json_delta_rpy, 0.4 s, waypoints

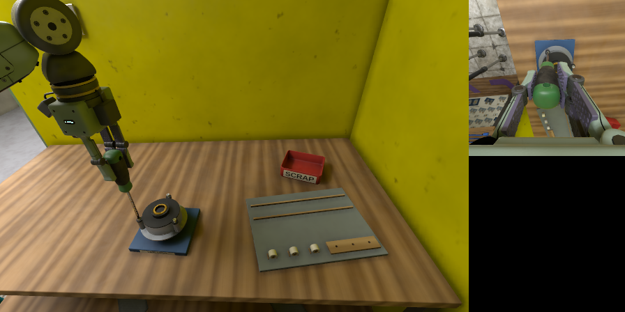R 607 194 246, 0 0 -100, 98 18 0, 31. Base. Camera 359 -165 511, 75 30 -58, 33 -94 -6

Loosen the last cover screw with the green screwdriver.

{"arm": {"position": {"x": -0.5, "y": 0.8, "z": 5.2}, "rotation": {"roll": 0.0, "pitch": 0.0, "yaw": -17.5}, "grip": 0.18}, "base": {"forward": 0.0, "left": -0.1, "turn_left": 0.0}}
